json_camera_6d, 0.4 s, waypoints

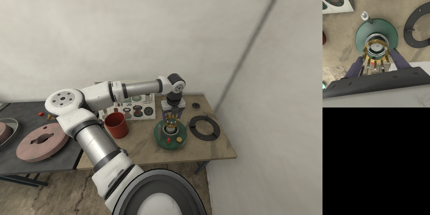R 58 56 605, 0 70 72, 97 -16 16, 79. Base. Camera 667, 0 -70 -71
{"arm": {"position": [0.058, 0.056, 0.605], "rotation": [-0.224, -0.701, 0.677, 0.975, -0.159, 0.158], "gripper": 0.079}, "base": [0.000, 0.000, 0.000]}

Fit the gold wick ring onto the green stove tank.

{"arm": {"position": [0.058, 0.093, 0.643], "rotation": [-0.224, -0.702, 0.676, 0.975, -0.160, 0.156], "gripper": 0.069}, "base": [0.000, 0.000, 0.000]}
